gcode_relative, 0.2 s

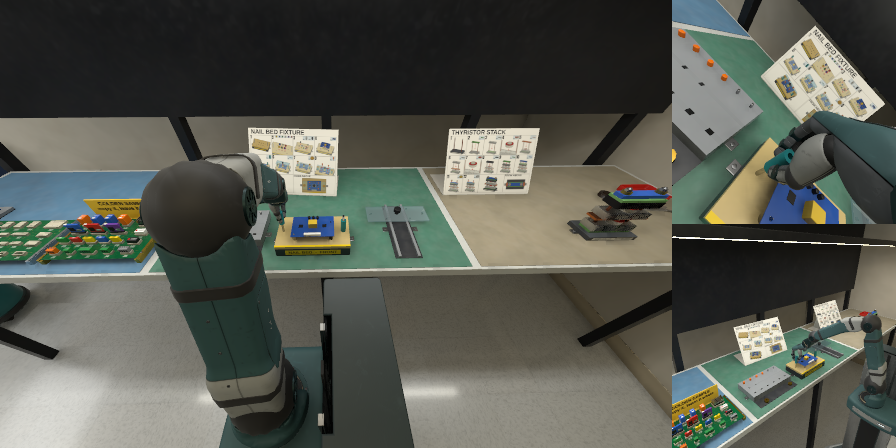R 118 -514 122, 0 0 -100, 8 -100 0, 12, tips 15 32 124, 21 61 126, 4 59 126. Base. Head -92 43. Camera -62 91 648, -2 -73 -68, -100 3 0

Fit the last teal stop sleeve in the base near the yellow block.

G91 G1 X0.0 Y0.1 Z-20.2 A0.0 B0.0 C0.0 S0.0
